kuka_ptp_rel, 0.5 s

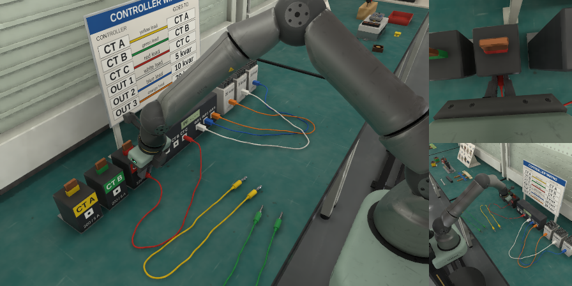R joints 7 52 32 91 122 -34 58, 671 147 56, 35 0 -94, -1 -100 0, 13. Torso joints 505. Base. Camera 139 584 684, 44 -65 -62, -83 -56 0

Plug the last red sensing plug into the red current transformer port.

PTP_REL {A1 0.38, A2 0.62, A3 0.75, A4 -0.99, A5 0.90, A6 -1.15, A7 -1.32}
GRIP(29.6)
